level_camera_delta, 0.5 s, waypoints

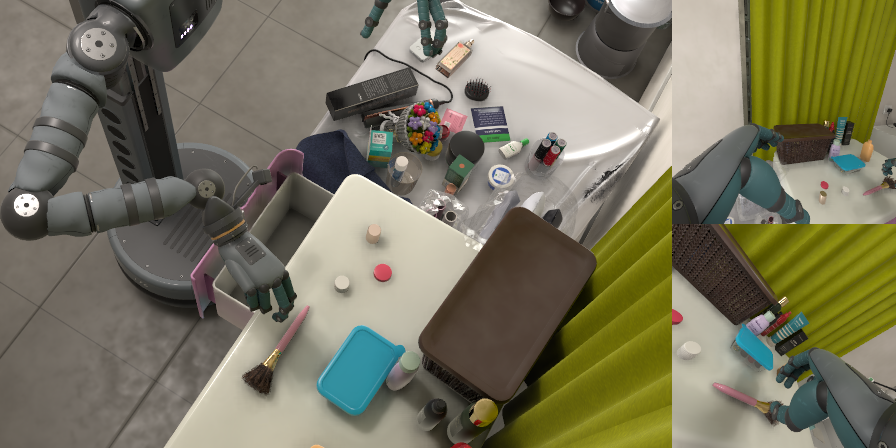R -5 1371 429, 12 88 -46, 70 -41 -59, 27, tips 15 26 124, 24 68 125, 6 68 125, -10 40 66, -21 39 60. L 186 1184 819, -16 66 -74, -82 33 47, 96, tips 15 12 123, 21 -106 124, 4 -106 125, -13 -107 122, -28 -104 102. Camera 2468, 7 92 39, 100 -7 0

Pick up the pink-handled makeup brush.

R527528492481491506502t500497500i500501500m500501500r499500500l500500500 L499500500500500500500
